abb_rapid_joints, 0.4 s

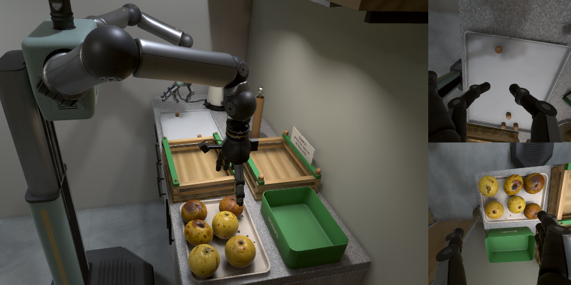R joints -37 126 28 98 -70 26 32, 505 -453 302, 0 0 -100, 0 100 0, 126, tips 0 -75 145, 23 74 147, 0 74 147, -23 74 147. L joints 105 64 -127 90 -70 9 -60, 485 472 131, -7 -1 -100, 99 8 -7, 33, tips 0 27 145, 23 -102 129, 0 -24 147, -23 -103 129. Torso joints 917. Base. Camera 278 -1125 863, 21 83 -53, 98 -21 5
T_ROB_R: MoveAbsJ [-37.1,126.0,27.5,98.1,-70.5,25.5,32.4], vmax, fine, tool0;
T_ROB_R: g_MoveTo 126.1;
T_ROB_R: Set_thumb [0.0,-75.3,145.1];
T_ROB_R: Set_index [23.0,73.7,146.7];
T_ROB_R: Set_middle [0.0,73.7,146.7];
T_ROB_R: Set_ring [-23.0,73.7,146.7];
T_ROB_L: MoveAbsJ [105.1,63.5,-127.0,89.9,-69.8,8.8,-60.3], vmax, fine, tool0;
T_ROB_L: g_MoveTo 33.5;
T_ROB_L: Set_thumb [0.0,26.8,144.8];
T_ROB_L: Set_index [23.0,-102.2,129.0];
T_ROB_L: Set_middle [0.0,-24.4,146.8];
T_ROB_L: Set_ring [-23.0,-103.0,128.7];
Set_torso [917.0];
Set_base [0.0,0.0,0.0];

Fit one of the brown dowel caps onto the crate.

T_ROB_R: MoveAbsJ [-37.2,126.0,27.5,98.1,-70.4,25.4,32.4], vmax, fine, tool0;
T_ROB_L: MoveAbsJ [97.1,65.1,-125.6,83.4,-65.0,7.4,-66.5], vmax, fine, tool0;
T_ROB_L: g_MoveTo 33.3;
T_ROB_L: Set_thumb [0.0,26.5,145.0];
T_ROB_L: Set_index [23.0,-102.3,128.9];
T_ROB_L: Set_middle [0.0,-24.8,146.9];
T_ROB_L: Set_ring [-23.0,-102.5,128.3];
Set_torso [918.0];
